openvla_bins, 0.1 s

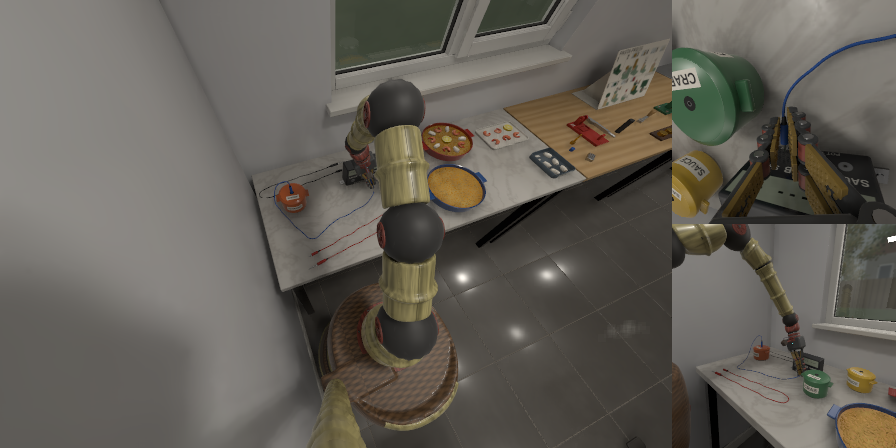R 167 -196 1082, 34 37 87, -90 41 17, 9. Camera 887, 0 -50 -86

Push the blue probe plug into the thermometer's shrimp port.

133 127 130 127 128 124 0
